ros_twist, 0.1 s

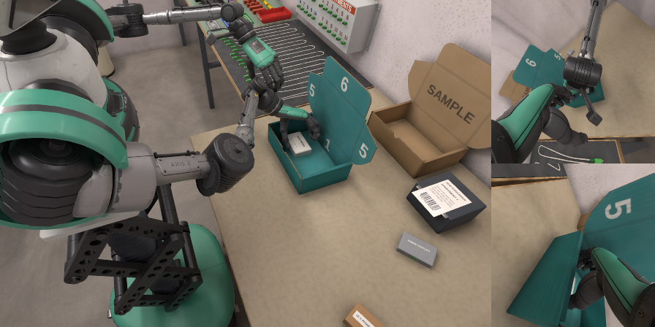R 553 42 37, 9 -50 -86, 99 -1 11, 69, tips 15 5 124, 21 89 125, 4 89 125, -12 89 122, -28 91 109. L 485 195 165, 16 -1 -99, -33 94 -6, 75, tips 15 -2 125, 21 -92 126, 4 -92 126, -13 -92 122, -27 -93 108. Base. Camera 189 -517 693, 20 62 -76, 94 -34 -4

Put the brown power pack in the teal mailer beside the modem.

right_twist: {linear: {x: -0.012, y: -0.019, z: 0.161}, angular: {x: 0.00, y: 0.00, z: 0.00}}
right_gripper: {position: 0.069}
right_thumb: {thumb_x: 0.000, thumb_y: 0.000, thumb_z: 0.000}
right_index: {index_x: 0.000, index_y: 0.000, index_z: 0.000}
right_middle: {middle_x: 0.000, middle_y: 0.000, middle_z: 0.000}
right_ring: {ring_x: 0.000, ring_y: 0.000, ring_z: 0.000}
right_little: {little_x: 0.000, little_y: 0.000, little_z: 0.000}
left_twist: {linear: {x: 0.000, y: 0.000, z: 0.000}, angular: {x: 0.00, y: 0.00, z: 0.00}}
left_gripper: {position: 0.075}
left_thumb: {thumb_x: 0.000, thumb_y: 0.000, thumb_z: 0.000}
left_index: {index_x: 0.000, index_y: 0.000, index_z: 0.000}
left_middle: {middle_x: 0.000, middle_y: 0.000, middle_z: 0.000}
left_ring: {ring_x: 0.000, ring_y: 0.000, ring_z: 0.000}
left_little: {little_x: 0.000, little_y: 0.000, little_z: 0.000}
cmd_vel: {linear: {x: 0.000, y: 0.000}, angular: {z: 0.00}}
